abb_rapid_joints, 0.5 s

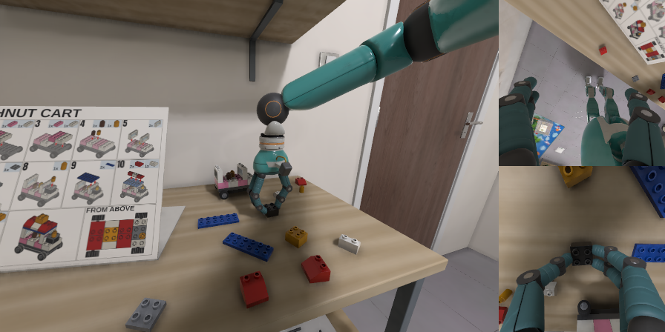R joints 78 92 -82 112 89 -65 -25, 408 -389 25, -1 0 -100, 44 90 -1, 26, tips 0 -21 145, 12 21 147, -12 22 146. L joints 111 70 -59 98 110 -111 148, 456 220 342, 0 0 -100, 0 -100 0, 126, tips 0 75 145, 12 -74 147, -12 -74 147. Torso joints 449. Base. Head -46 15. Camera 170 -67 239, 67 -69 -27, -72 -70 0
T_ROB_R: MoveAbsJ [77.7,91.9,-81.7,112.1,89.4,-64.9,-25.1], vmax, fine, tool0;
T_ROB_R: g_MoveTo 25.7;
T_ROB_R: Set_thumb [0.0,-21.3,145.1];
T_ROB_R: Set_index [11.5,21.2,146.7];
T_ROB_R: Set_middle [-11.5,21.6,146.3];
T_ROB_L: MoveAbsJ [111.2,70.5,-59.0,98.0,110.0,-110.5,148.5], vmax, fine, tool0;
T_ROB_L: g_MoveTo 126.1;
T_ROB_L: Set_thumb [0.0,75.1,145.4];
T_ROB_L: Set_index [11.5,-74.0,146.6];
T_ROB_L: Set_middle [-11.5,-74.1,146.5];
Set_torso [448.9];
Set_base [0.0,0.0,0.0];
Set_head [-45.9,15.4];

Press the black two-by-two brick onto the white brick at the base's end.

T_ROB_R: MoveAbsJ [84.5,94.5,-75.7,106.5,98.0,-76.4,-11.4], vmax, fine, tool0;
T_ROB_R: g_MoveTo 10.7;
T_ROB_R: Set_thumb [0.0,0.5,136.1];
T_ROB_R: Set_index [11.5,2.6,140.5];
T_ROB_R: Set_middle [-11.5,3.9,140.3];
T_ROB_L: MoveAbsJ [111.2,70.4,-59.0,98.0,109.9,-110.5,148.5], vmax, fine, tool0;
Set_head [-45.8,15.4];
